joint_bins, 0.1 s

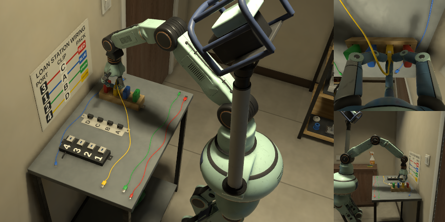R joints 16 45 76 2 53 13, 568 -163 88, -1 0 -100, 86 -51 -1, 10, tips 0 -14 133, 12 7 133, -10 6 131. Torso joints 290. Base. Camera -127 1180 1435, 22 -67 -70, -93 -36 5

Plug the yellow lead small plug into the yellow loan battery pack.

128 127 128 128 129 128 0 128 129 127 127 128 128 128 128 128 128 128 128 128
